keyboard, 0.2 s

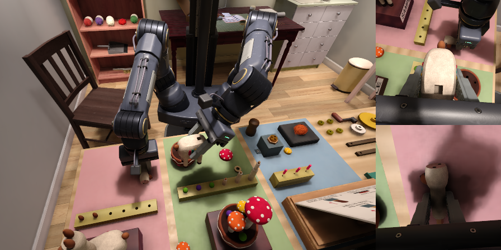R -140 576 340, -1 100 3, -97 0 -24, 24. L 19 423 316, -59 78 -20, -32 0 95, 48. Base. Camera 591, 1 73 69, 100 -2 0

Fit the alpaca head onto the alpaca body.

R> x12 L> x11
